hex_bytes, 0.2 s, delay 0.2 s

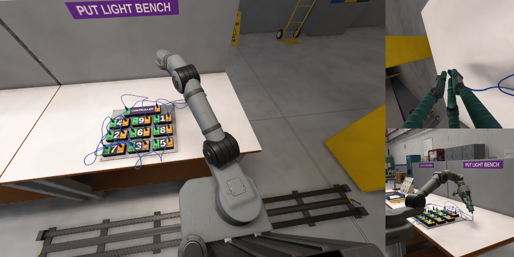R 62 568 647, 67 74 0, -60 54 -59, 16. Base. Head -8 55. Camera 709, 0 82 57, 100 0 0

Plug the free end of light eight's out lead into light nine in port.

7C0A336756D772FA35F34800800800800800
